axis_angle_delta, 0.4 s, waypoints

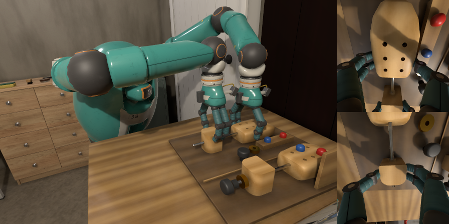R 518 -21 886, 1 -2 -100, 90 -43 2, 49, tips 0 -33 145, 12 33 146, -12 33 146. L 573 98 860, -1 1 -100, 89 -45 -2, 75, tips 0 48 145, 12 -46 146, -12 -42 147. Base. Camera 789 -464 1160, -66 65 -37, 72 69 -8

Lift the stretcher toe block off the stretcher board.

right position: 0.1 0.0 0.7; rotation: 0.67 -0.74 0.08 0.1; gripper: 5.8; thumb: 0.0 -0.5 0.0; index: 0.0 0.5 0.0; middle: 0.0 0.5 0.0
left position: -0.1 0.1 -0.3; rotation: 0.26 0.96 0.05 0.3; gripper: 6.0; thumb: 0.0 -4.5 -1.2; index: 0.0 3.3 -0.6; middle: 0.0 3.3 -0.7
base: 0.0 0.0 0.0
